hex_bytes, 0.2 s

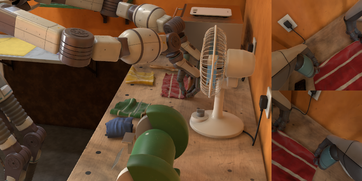R 235 737 1589, -11 99 1, 99 11 -12, 0, tips 23 51 151, 30 69 153, 6 68 153. L 278 737 1799, -10 100 2, -97 -10 23, 0, tips 22 -52 152, 30 -70 154, 6 -66 153. Base. Camera 1614, 0 42 91, 100 -1 0

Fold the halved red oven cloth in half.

80281B7FE7CB7FF7E8FFF7FF7DE8167FD81A80E7FF8128098037E67FB82C8047F8FFF7F48A08278067958198007B980A800800800
